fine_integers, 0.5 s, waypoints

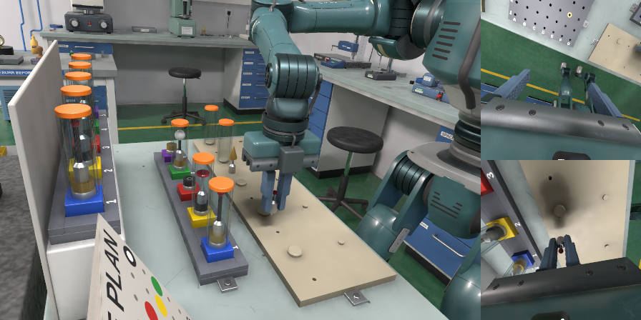R 481 -67 917, 0 0 -100, -98 21 0, 15. L 370 251 1159, 0 0 -100, 0 -100 0, 110. Base. Camera 794 304 1213, -49 -76 -42, -86 51 8
48101,-6717,91712,19748,-24377,-14,1450,37031,25075,115892,31412,7,8,11000,0,0,0

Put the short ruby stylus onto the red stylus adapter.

52159,-13405,93213,28768,-12547,-1,1054,37046,25052,115895,31415,9,8,11000,-2,-3,-1
